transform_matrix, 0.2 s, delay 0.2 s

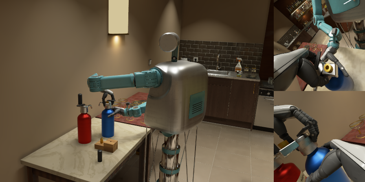R 459 188 1034, 39 89 -24, 92 -40 1, 90, tips 15 -7 124, 22 98 126, 4 98 126. L 456 180 1111, 1 1 -100, 9 100 1, 45, tips 16 -15 124, 24 -75 125, 5 -74 125. Base. Camera -866 1311 1668, 65 -71 -25, -73 -68 3
right matrix: 0.090 0.917 0.389 0.459 0.220 -0.399 0.890 0.188 0.971 0.006 -0.238 1.034; gripper: 0.090; thumb: 0.015 -0.007 0.124; index: 0.022 0.098 0.126; middle: 0.004 0.098 0.126
left matrix: -0.996 0.090 0.008 0.456 0.091 0.996 0.008 0.180 -0.007 0.009 -1.000 1.111; gripper: 0.045; thumb: 0.016 -0.015 0.124; index: 0.024 -0.075 0.125; middle: 0.005 -0.074 0.125
base: 0.000 0.000 0.000

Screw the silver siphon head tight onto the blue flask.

right matrix: 0.097 0.918 0.385 0.460 0.222 -0.397 0.890 0.189 0.970 0.000 -0.242 1.029; gripper: 0.075; thumb: 0.016 0.032 0.126; index: 0.020 0.071 0.128; middle: 0.005 0.080 0.125
left matrix: -0.839 0.545 0.002 0.456 0.545 0.839 0.009 0.181 0.003 0.008 -1.000 1.105; gripper: 0.029; thumb: 0.019 -0.056 0.112; index: 0.022 -0.054 0.120; middle: 0.005 -0.054 0.118
